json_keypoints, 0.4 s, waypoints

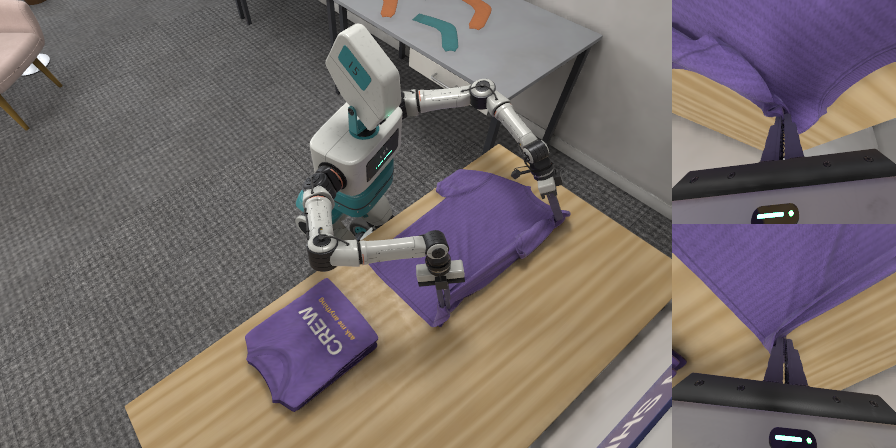R 560 -304 863, 28 -8 -96, 81 55 19, 4. L 725 211 842, 58 -10 -81, -29 90 -32, 3. Base. Camera 696 -886 2097, -39 43 -82, 81 58 -8
{"right": {"points": [526.2, -294.4, 977.9, 550.4, -310.7, 860.8, 569.9, -297.4, 865.5]}, "left": {"points": [655.2, 222.8, 939.4, 721.5, 221.7, 838.7, 728.3, 200.7, 846.1]}, "base": [0.0, 0.0, 0.000]}

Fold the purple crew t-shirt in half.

{"right": {"points": [517.8, -292.6, 958.1, 542.5, -310.8, 841.6, 556.2, -294.4, 843.9]}, "left": {"points": [651.5, 226.0, 927.5, 718.7, 226.5, 827.5, 720.3, 205.5, 830.8]}, "base": [0.0, -0.1, -0.001]}
